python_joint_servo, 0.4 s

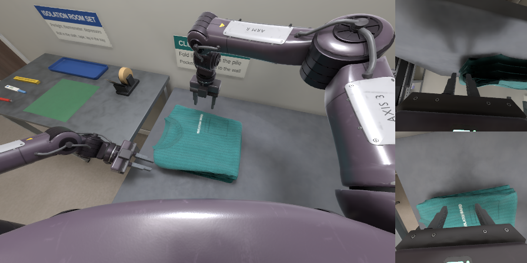R joints 103 7 -108 67 -80 18 -12, 560 -28 146, 0 0 -100, -32 -95 0, 66. L joints 80 85 -114 117 -38 40 24, 313 188 67, -13 -85 -51, 99 -15 0, 22. Torso joints 684. Base. Head 0 57. Camera 125 2 601, 54 0 -84, 0 -100 0
right.servo_j([1.803, 0.127, -1.880, 1.176, -1.396, 0.318, -0.208])
right.gripper.move(0.066)
left.servo_j([1.402, 1.483, -1.995, 2.036, -0.664, 0.701, 0.420])
left.gripper.move(0.022)
torso.move(0.684)
base.move(0.000, 0.000, 0.000)
head.move(-0.002, 0.999)

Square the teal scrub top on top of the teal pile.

left.servo_j([1.385, 1.461, -1.997, 2.044, -0.634, 0.683, 0.434])
